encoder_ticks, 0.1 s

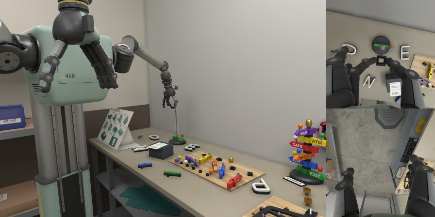R joints -37 142 61 118 -77 38 74, 444 -195 486, 0 0 -100, 0 100 0, 126, tips 0 -75 145, 23 74 147, 0 74 147, -23 74 147. L joints 56 139 -105 86 -39 17 -141, -61 825 290, 4 27 -96, 99 -16 -1, 20, tips 0 21 145, 23 -79 144, 0 -16 146, -23 -80 145. Torso joints 937. Base. Camera 880 -448 485, -63 77 -13, 78 63 -4
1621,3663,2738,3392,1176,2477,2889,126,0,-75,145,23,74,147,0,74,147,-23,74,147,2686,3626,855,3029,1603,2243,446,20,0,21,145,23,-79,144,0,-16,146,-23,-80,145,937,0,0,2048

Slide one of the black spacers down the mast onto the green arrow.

1621,3664,2738,3392,1176,2477,2889,126,0,-75,145,23,74,147,0,74,147,-23,74,147,2685,3615,856,3013,1603,2250,446,5,0,15,143,23,-79,144,0,-8,143,-23,-80,145,937,0,0,2048
